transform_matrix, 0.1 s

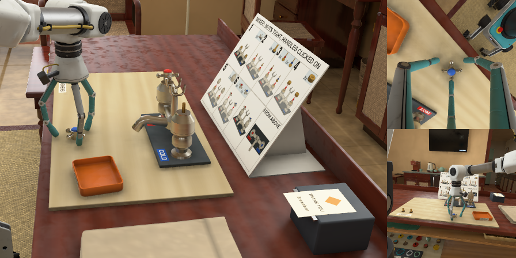R 418 -233 26, 0 0 -100, -17 99 0, 75, tips 0 -42 200, 36 21 199, -41 23 200. Base. Camera 298 -1375 626, 31 83 -45, 94 -33 6
matrix: -0.985 -0.172 0.003 0.418 -0.172 0.985 -0.002 -0.233 -0.003 -0.002 -1.000 0.026; gripper: 0.075; thumb: 0.000 -0.042 0.200; index: 0.036 0.021 0.199; middle: -0.041 0.023 0.200
base: 0.000 0.000 0.000

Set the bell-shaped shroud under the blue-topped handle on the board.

gripper: 0.072; index: 0.037 0.022 0.199; middle: -0.037 0.022 0.200
